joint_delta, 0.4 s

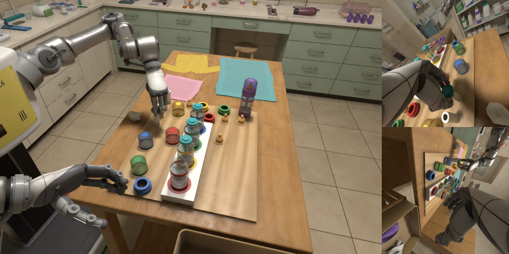R joints 73 81 -73 136 39 -27 -22, 619 -149 1052, 90 10 -42, -18 97 -16, 78, tips 11 4 134, 25 98 136, 6 98 135, -11 99 131. L joints 26 93 -18 136 93 -55 7, 493 320 955, 0 0 -100, -68 73 0, 34, tips 14 -23 134, 26 -74 136, 7 -74 136, -11 -43 71. Torso joints 623. Base. Camera 858 -357 1499, -24 73 -64, 94 33 2

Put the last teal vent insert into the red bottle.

R500500500500500500500499t500500500i500499500m500499500r500500500 L542519528488566466495482t502482496i499509498m499509497r500500495 B500500500
